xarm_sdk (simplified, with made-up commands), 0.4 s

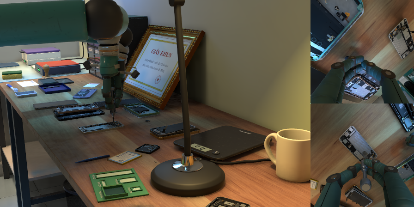R 503 -78 77, 0 0 -100, 62 78 0, 4, tips 0 -10 145, 12 11 146, -12 12 146. L 549 66 35, -28 -12 -95, -70 -65 29, 0, tips 0 6 145, 12 -4 146, -12 -3 146. Base. Camera 71 -1256 391, 43 87 -25, 89 -45 -2
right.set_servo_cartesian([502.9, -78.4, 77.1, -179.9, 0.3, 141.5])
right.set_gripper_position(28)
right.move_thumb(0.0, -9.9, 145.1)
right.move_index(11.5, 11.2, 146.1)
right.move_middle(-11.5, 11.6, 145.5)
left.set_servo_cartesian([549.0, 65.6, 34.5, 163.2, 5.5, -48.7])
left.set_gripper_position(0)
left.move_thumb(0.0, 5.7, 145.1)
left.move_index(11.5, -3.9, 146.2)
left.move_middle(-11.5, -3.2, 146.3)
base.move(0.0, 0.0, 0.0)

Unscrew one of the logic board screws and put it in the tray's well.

right.set_servo_cartesian([501.6, -75.0, 76.8, -180.2, 0.2, 94.0])
right.set_gripper_position(0)
right.move_thumb(0.0, 9.5, 134.6)
right.move_index(11.5, -3.6, 139.3)
right.move_middle(-11.5, -3.9, 138.3)
left.set_servo_cartesian([549.0, 65.5, 33.8, 163.2, 5.6, -48.7])
left.move_thumb(0.0, 3.9, 144.4)
left.move_index(11.5, -2.4, 145.4)
left.move_middle(-11.5, -1.6, 145.9)
